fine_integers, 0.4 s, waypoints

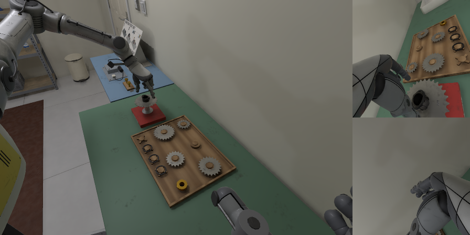R 535 -233 507, 14 99 -3, 94 -14 -31, 104, tips 9 -10 133, 25 112 135, 7 113 135, -11 113 131. L 462 541 144, 3 -2 -100, -70 72 -4, 63, tips 10 4 134, 16 -103 136, 6 -47 81, -11 -44 71. Base. Camera 428 -276 654, 17 75 -64, 97 -25 -3
53506,-23257,50748,-14493,-9064,-10677,10370,876,-995,13308,2490,11224,13492,653,11268,13534,-1140,11308,13135,46242,54113,14392,-11750,28860,-449,6269,967,385,13402,1642,-10325,13577,644,-4683,8050,-1100,-4352,7092,0,0,0

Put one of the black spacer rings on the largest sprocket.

53513,-23211,50748,-14485,-9067,-10691,10370,876,-993,13308,2491,11222,13493,654,11266,13535,-1140,11305,13136,46290,54191,14492,-8325,31238,-800,4691,1157,-563,13380,1643,-8673,12738,647,-4688,8013,-1098,-4352,7102,-6,-1,1
